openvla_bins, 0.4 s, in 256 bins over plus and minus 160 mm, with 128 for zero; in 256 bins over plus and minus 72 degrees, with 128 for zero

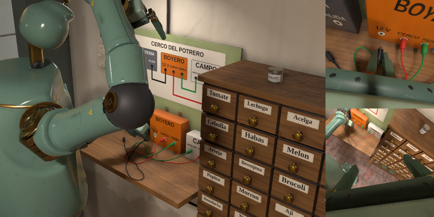R -57 -165 1030, 38 47 80, 91 -34 -23, 110. L -72 130 1799, 40 57 71, 73 27 -63, 12. Base. Camera 849, 1 -93 -37

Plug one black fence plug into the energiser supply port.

128 128 128 128 128 128 255 137 121 143 128 129 128 0 128 128 128
